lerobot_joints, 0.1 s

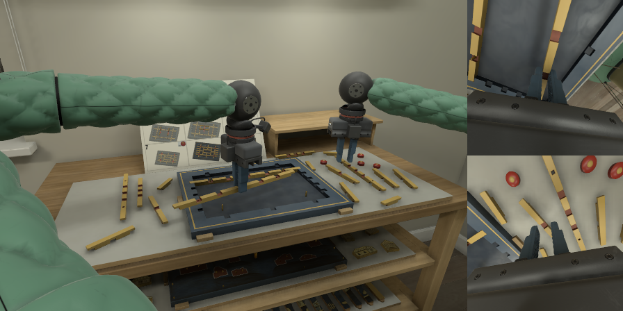R joints 85 55 -74 109 91 -101 72, 735 -295 71, 0 1 -100, -31 -95 -1, 22. L joints 108 37 -101 117 102 -84 2, 656 62 75, 0 0 -100, -97 -24 0, 12. Torso joints 450. Base. Camera 65 253 416, 88 -26 -39, -29 -96 -1
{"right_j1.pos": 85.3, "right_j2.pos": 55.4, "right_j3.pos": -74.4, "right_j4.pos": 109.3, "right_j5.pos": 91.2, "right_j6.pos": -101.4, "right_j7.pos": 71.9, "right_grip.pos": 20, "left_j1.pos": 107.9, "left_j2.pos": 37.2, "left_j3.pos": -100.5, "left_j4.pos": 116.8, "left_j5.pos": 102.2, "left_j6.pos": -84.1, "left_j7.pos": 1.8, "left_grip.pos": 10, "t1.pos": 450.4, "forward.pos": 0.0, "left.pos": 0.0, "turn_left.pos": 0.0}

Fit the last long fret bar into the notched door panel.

{"right_j1.pos": 84.8, "right_j2.pos": 58.3, "right_j3.pos": -74.3, "right_j4.pos": 109.6, "right_j5.pos": 91.0, "right_j6.pos": -101.2, "right_j7.pos": 60.1, "right_grip.pos": 20, "left_j1.pos": 106.9, "left_j2.pos": 33.2, "left_j3.pos": -99.3, "left_j4.pos": 116.3, "left_j5.pos": 102.1, "left_j6.pos": -83.8, "left_j7.pos": -2.9, "left_grip.pos": 0, "t1.pos": 451.4, "forward.pos": -0.1, "left.pos": 0.0, "turn_left.pos": 0.0}
